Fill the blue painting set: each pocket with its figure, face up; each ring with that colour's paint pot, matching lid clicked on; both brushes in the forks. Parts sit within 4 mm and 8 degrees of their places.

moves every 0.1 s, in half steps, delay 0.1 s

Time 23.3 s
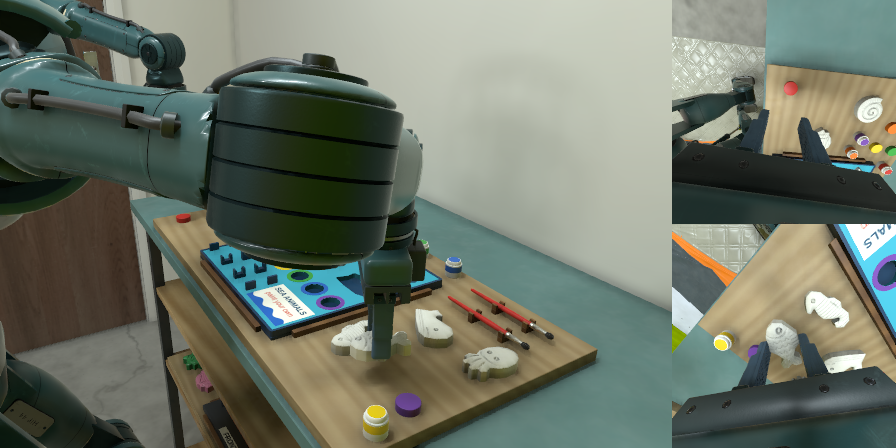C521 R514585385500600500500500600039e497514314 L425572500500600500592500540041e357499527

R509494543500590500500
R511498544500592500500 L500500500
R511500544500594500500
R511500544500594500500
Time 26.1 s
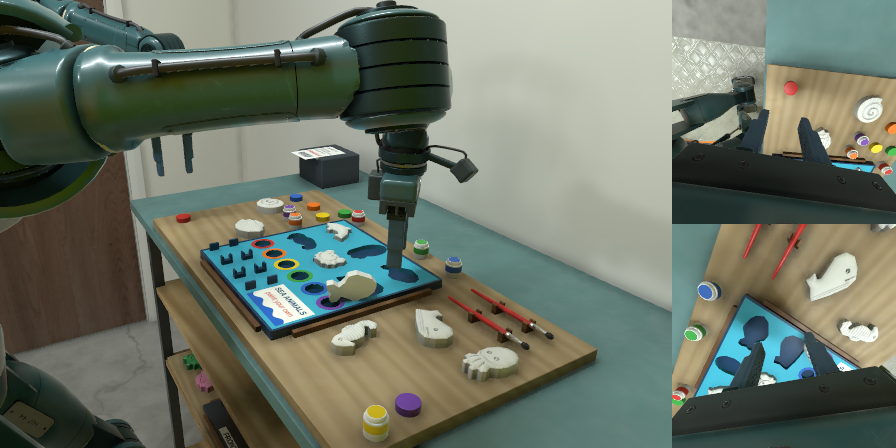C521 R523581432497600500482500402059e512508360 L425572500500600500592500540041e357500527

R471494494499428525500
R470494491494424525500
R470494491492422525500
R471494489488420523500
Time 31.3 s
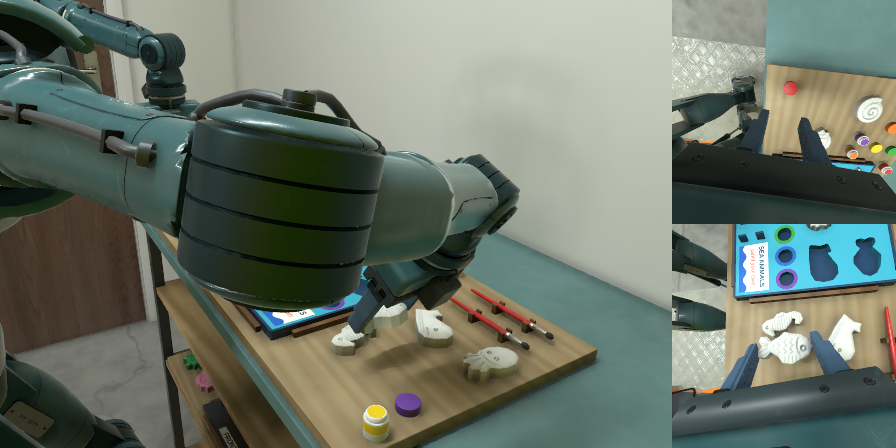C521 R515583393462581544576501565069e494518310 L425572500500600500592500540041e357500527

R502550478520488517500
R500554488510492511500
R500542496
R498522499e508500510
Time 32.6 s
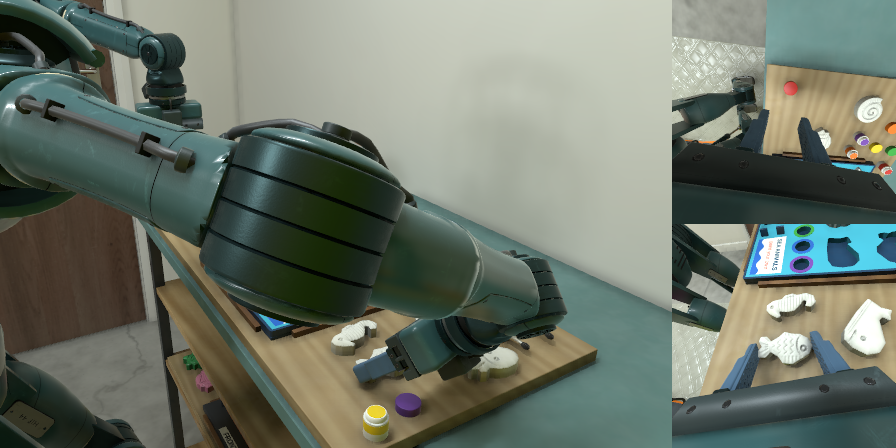C521 R515595388447568551569499572069e497522314 L425572500500600500592500540041e357500527

R498506499
R500500500
hold
hold
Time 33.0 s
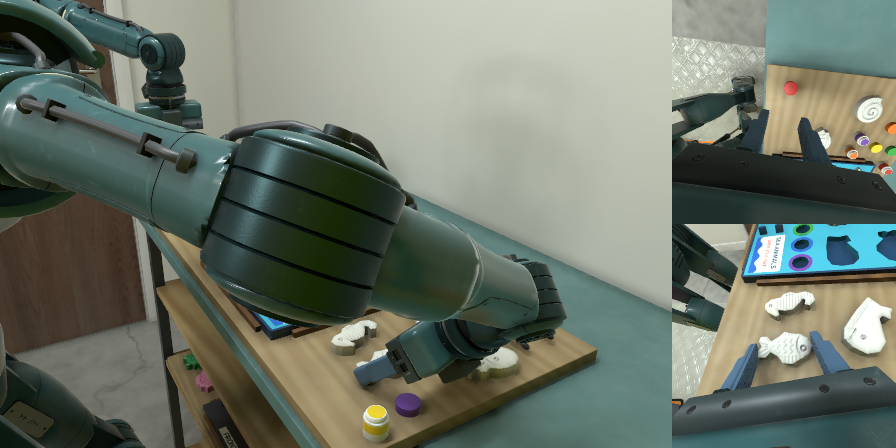C521 R515595388448568552570499572069e497522314 L425572500500600500592500540041e357500527

hold
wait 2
R498500499500500500515
hold
hold
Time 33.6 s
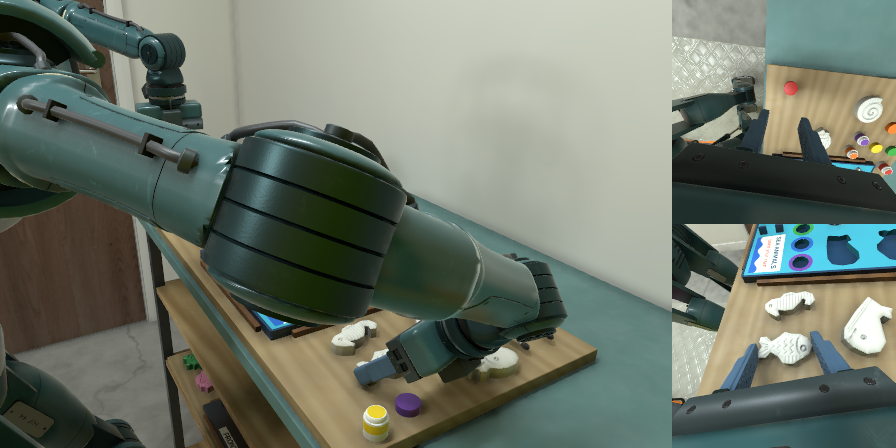C521 R515595388447568551569499572074e497522314 L425572500500600500592500540041e357500527

hold
R500496500
R503482499
R505466496498498499500
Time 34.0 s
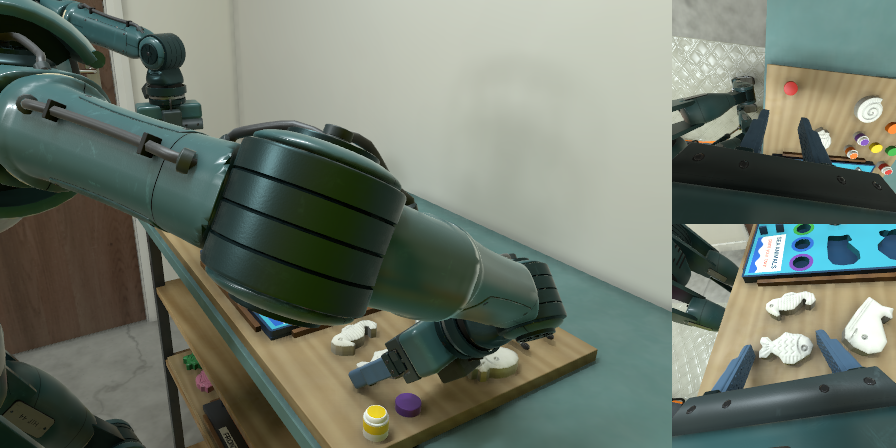C521 R515595388447568551569499572084e497522314 L425572500500600500592500540041e357500527

R504454493493486493500
R502456492486470484468
R499474494482454475500
R499494494482446468500
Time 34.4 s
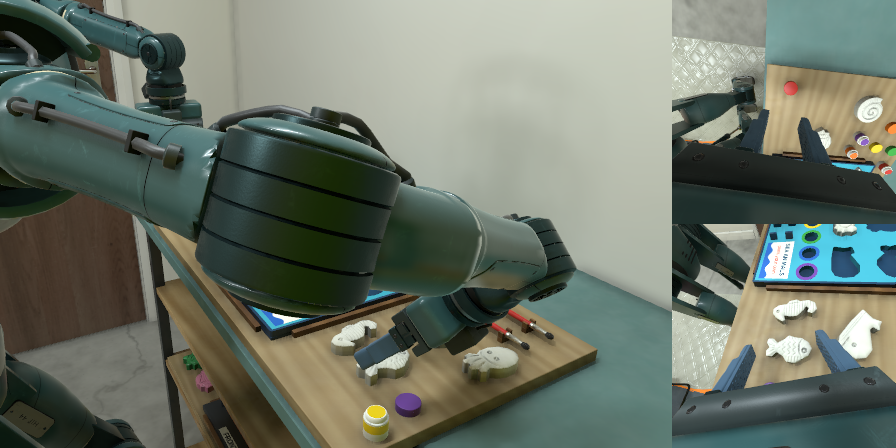C521 R516587387447573542562500579078e497519313 L425572500500600500592500540041e357500527

R498502496484442465500
R499502497485442463500
R501502498491442461500
R503502499495442462500e505484510 Le500500500
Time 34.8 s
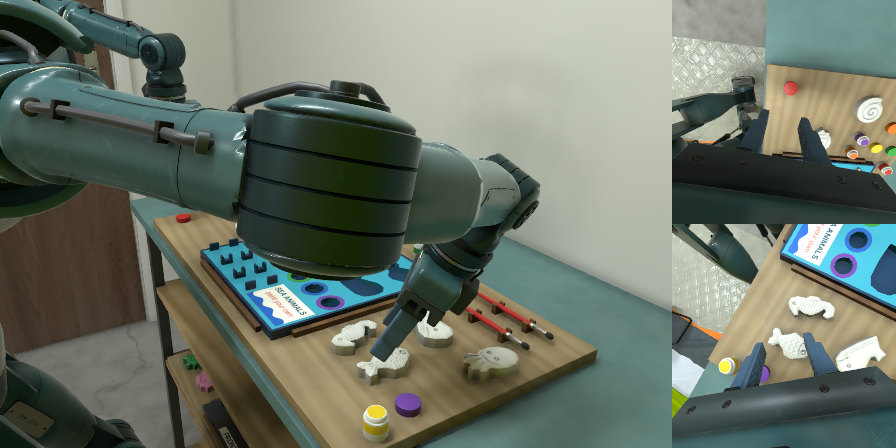C521 R515586386456589512525499597052e500517318 L425572500500600500592500540041e357500527

R504502500499442460500
R505500503503444460500
R504498505506446464500
R503498507507454469500
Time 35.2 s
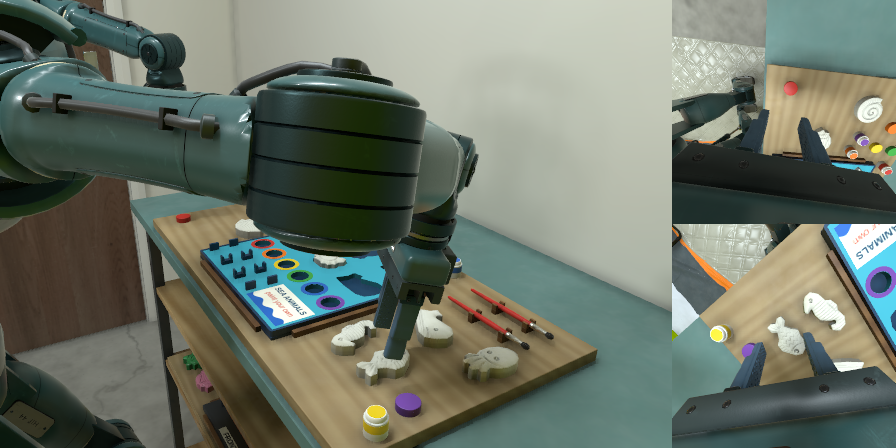C521 R516587386482598498483499599052e501515319 L425572500500600500592500540041e357500527

R503498507508466479500
R501500503505480489500
R499500502503492495500
R499500502501498498500
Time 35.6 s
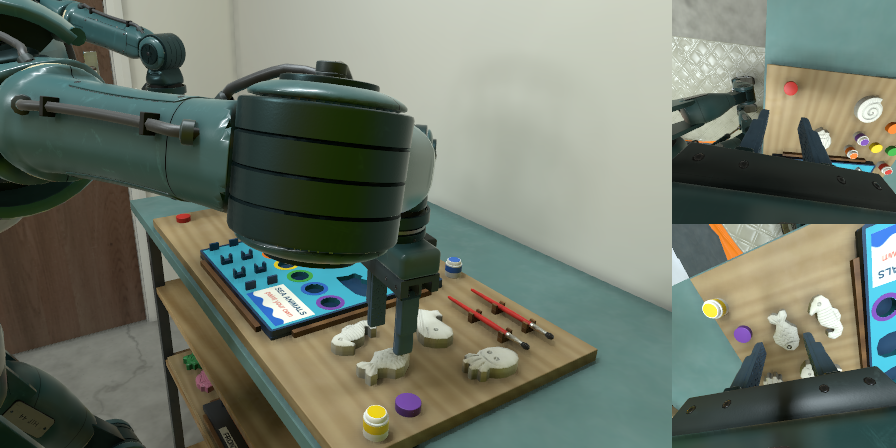C521 R517586387499600500458500591052e499515316 L425572500500600500592500540041e357500527

hold
hold
R500510500500498500500
R498522499
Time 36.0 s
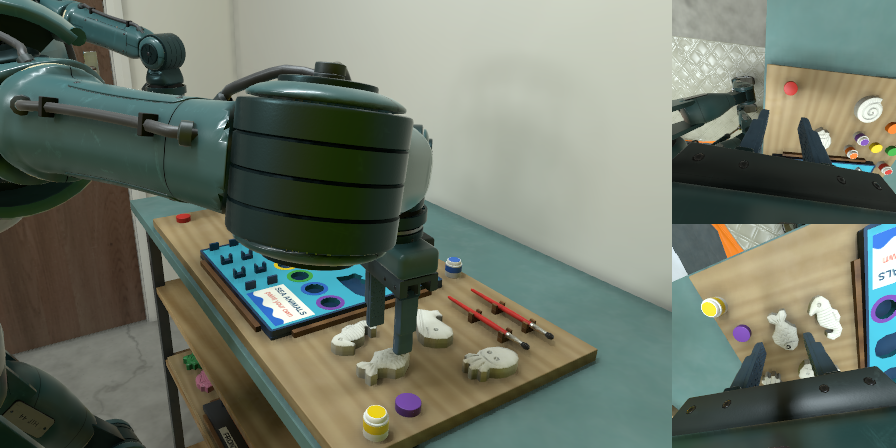C521 R517586387500600500457500590052e499515316 L425572500500600500592500540041e357500527

R498536499499496502500
R499544502
R499536502
R500522500500500500480
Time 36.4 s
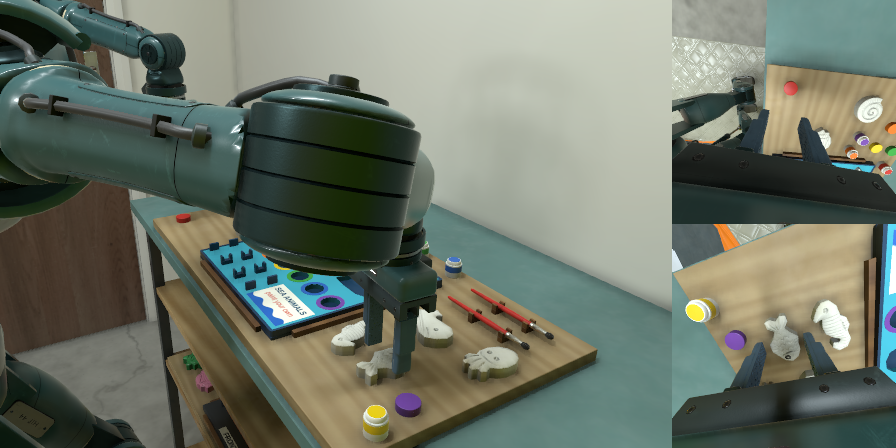C521 R517594388500600500455500589052e500517318 L425572500500600500592500540041e357500527

hold
R500502500
hold
R500498500
R500486500
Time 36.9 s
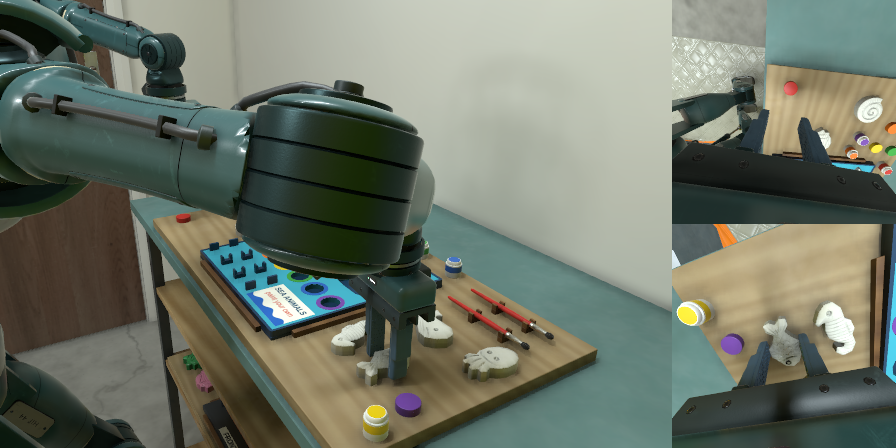C521 R516596387500600500455500589040e500518318 L425572500500600500592500540041e357500527

R501468503501502498490
R503442511500508500500
R504428524500520500500e506476513
R511444558500550500500
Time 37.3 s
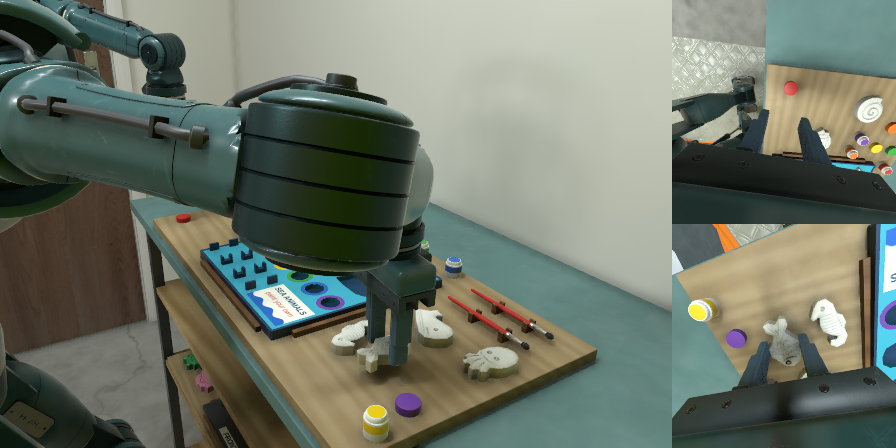C521 R517589388500600500457500590039e500516317 L425572500500600500592500540041e357500527

R517472590500576500500
R519492610499590502500
R520498613500594500500
R519500610501594498500e529492609
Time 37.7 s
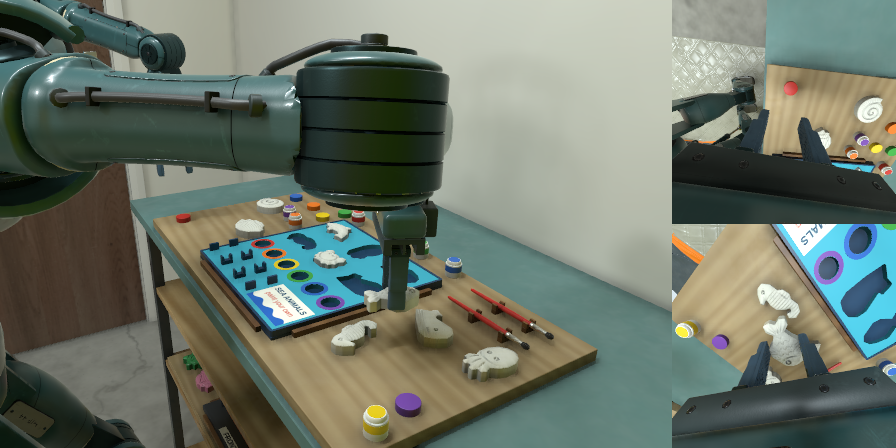C521 R520581405500600500504500600039e507513332 L425572500500600500592500540041e357500527

R519500610501594498500e520494609
R519500610501594498500e512496611
R520504609501590498500
R517520595501580498500
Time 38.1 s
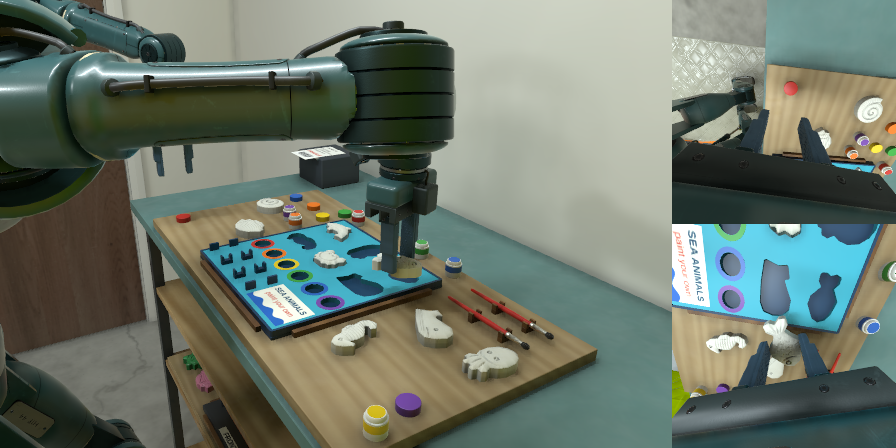C521 R524581428500600499566501575039e512512356 L425572500500600500592500540041e357500527

R514538577503564499500
R508542545503538499500
R504536517501516498500
R503522499
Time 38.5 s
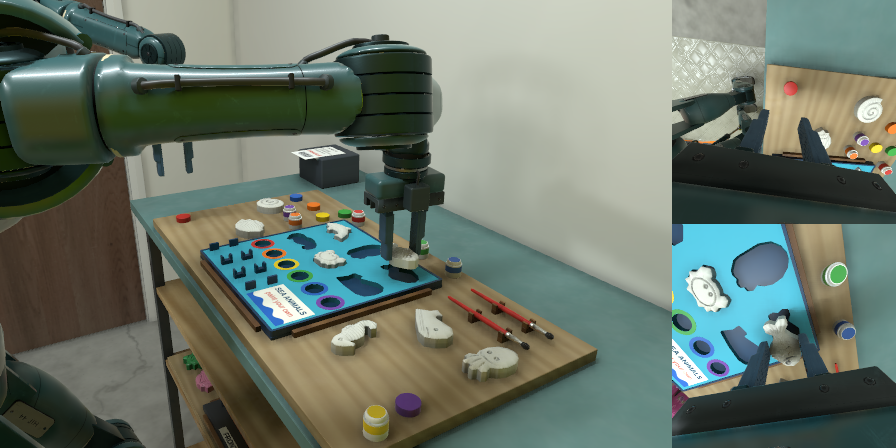C521 R526587444499600500592501538039e511516373 L425572500500600500592500540041e357500527

hold
hold
R500500500
hold
R500504500
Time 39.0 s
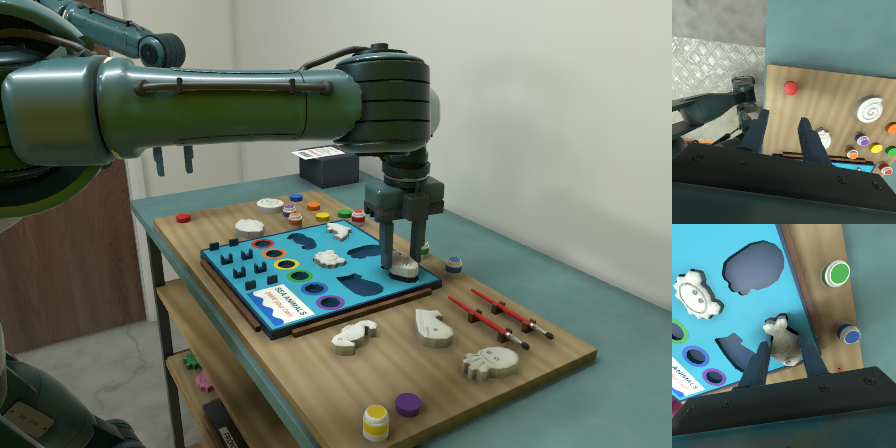C521 R527590444500600500593500536039e511517373 L425572500500600500592500540041e357500527

R500508500
R500510500
R500508500
R500508500
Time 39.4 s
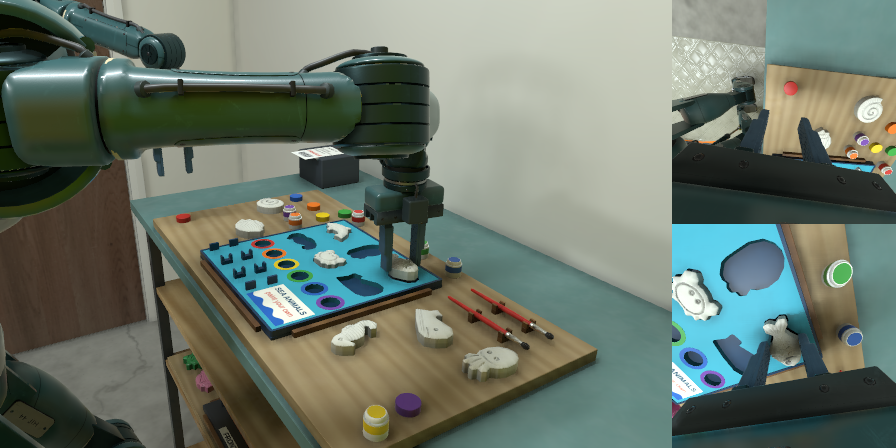C521 R527592444500600500593500536039e511518374 L425572500500600500592500540041e357500527

R502510501
R502510501
R500508500
hold
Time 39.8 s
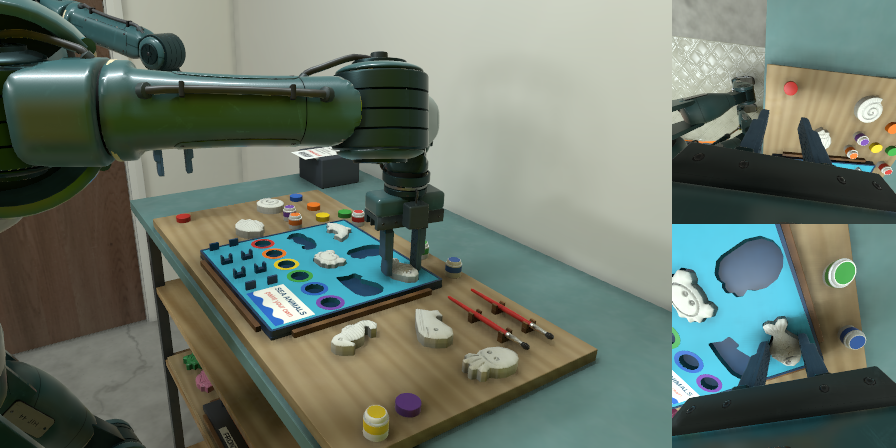C521 R527594445500600500593500536039e511519374 L425572500500600500592500540041e357500527

R498502499
hold
hold
R500500500500500500510
R500500500500500500508
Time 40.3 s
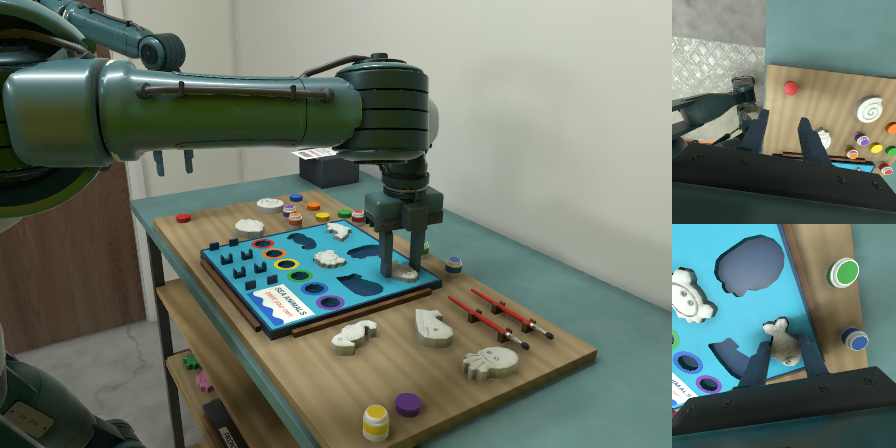C521 R527594444500600500593500537039e511519374 L425572500500600500592500540041e357500527

hold
hold
R500492500
R500478500
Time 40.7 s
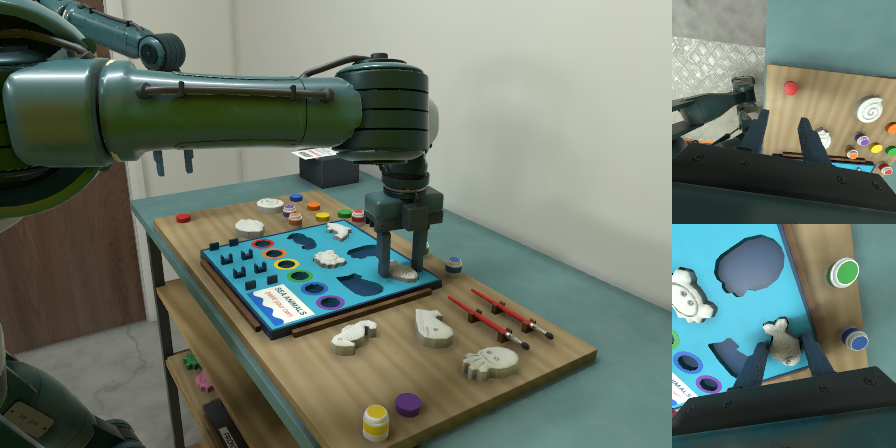C521 R527594444500600500593500537047e511519374 L425572500500600500592500540041e357500527

R502458492500502500500
R505436477500506500500
R509440447500516500509
R517464412500526500500
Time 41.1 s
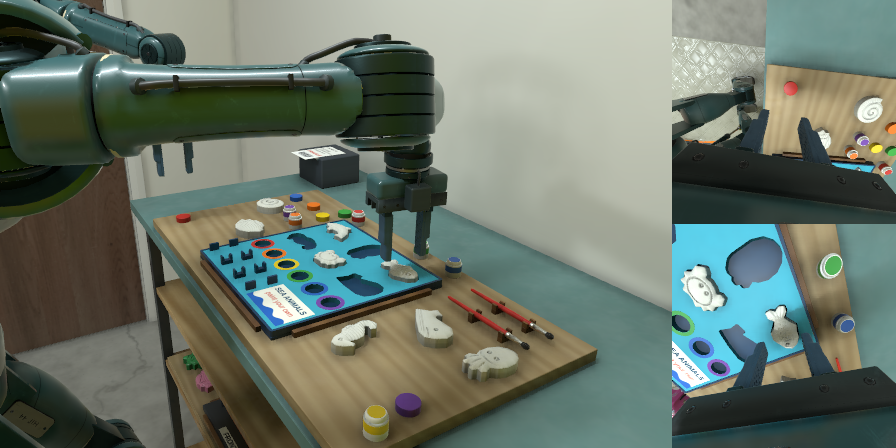C521 R527584441500600500594499534047e511515371 L425572500500600500592500540041e357500527

R521490386499532502500
R522500380499534502500e493490393
R521504386500532500500
R517510396500530500500
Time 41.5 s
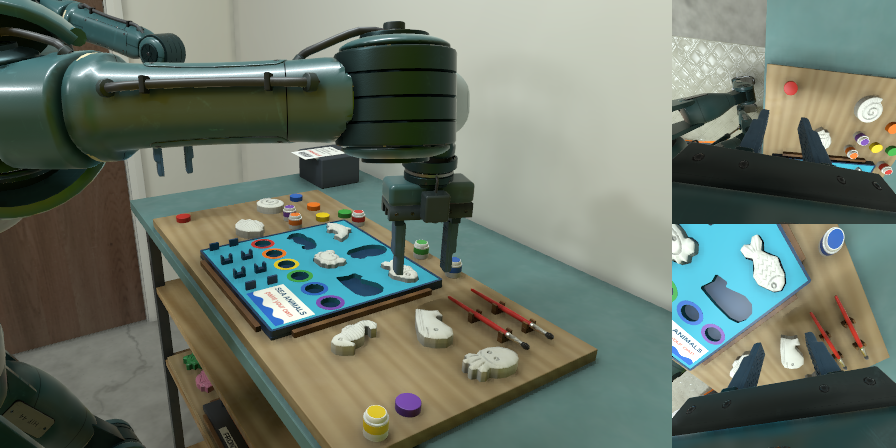C521 R531581418500600500599500511056e511512350 L425572500500600500592500540041e357500527

R513518421499522502500
R507526458499512502500
R503524488
hold
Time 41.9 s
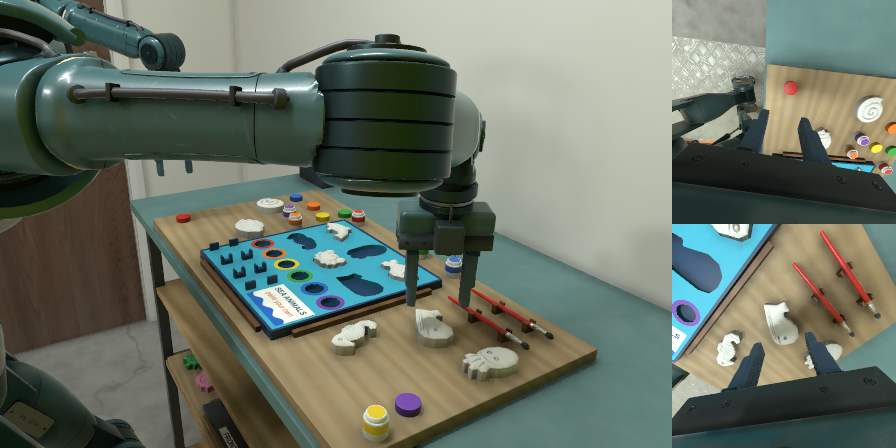C521 R534585404500600500600500498056e508513336 L425572500500600500592500540041e357500527

R500504500
hold
hold
R500510500
R500520500
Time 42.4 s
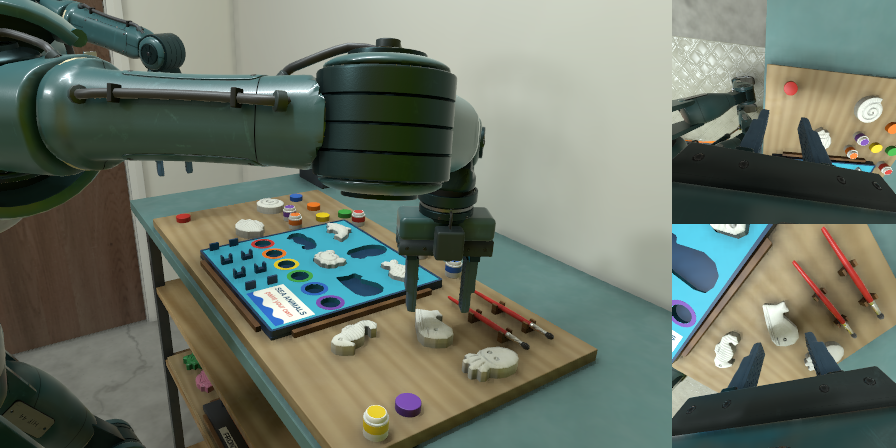C521 R534587404500600500600500498056e508514336 L425572500500600500592500540041e357500527

R500534500
R502542501
R500536500
R500520500500500500479
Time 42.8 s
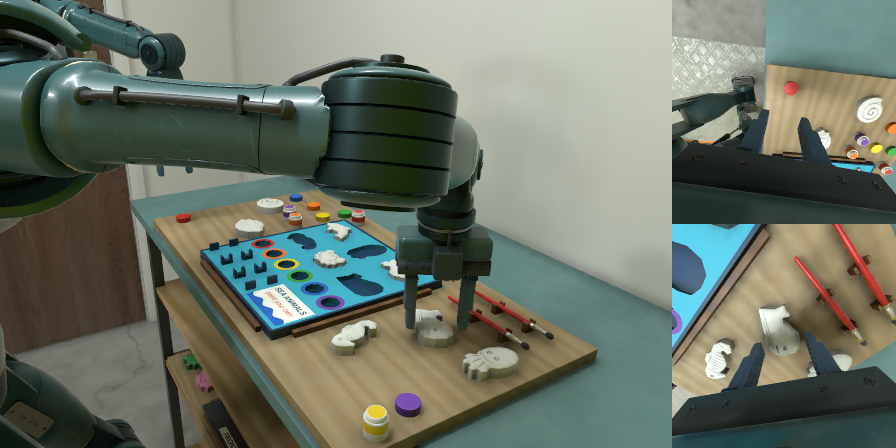C521 R534594404500600500600500498056e509516337 L425572500500600500592500540041e357500527

R500508500
hold
hold
R500498500
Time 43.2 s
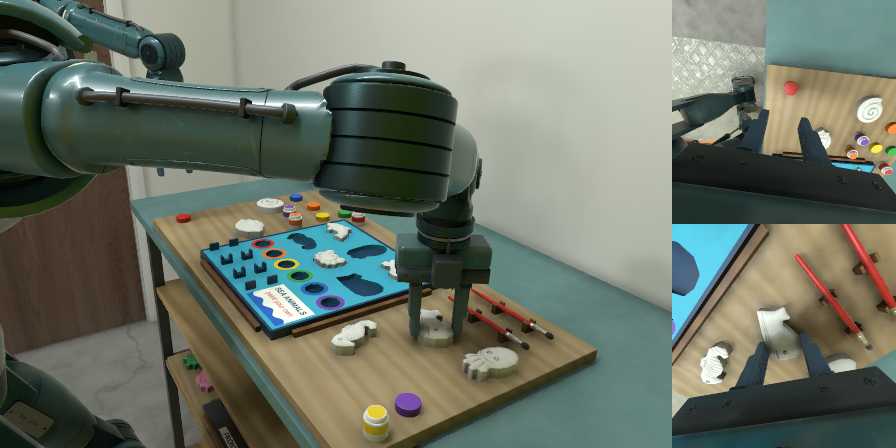C521 R534596404500600500600500498044e509517338 L425572500500600500592500540041e357500527

R500488500
R500470500
R496444507500496500500
R486428519500488500500e499466502
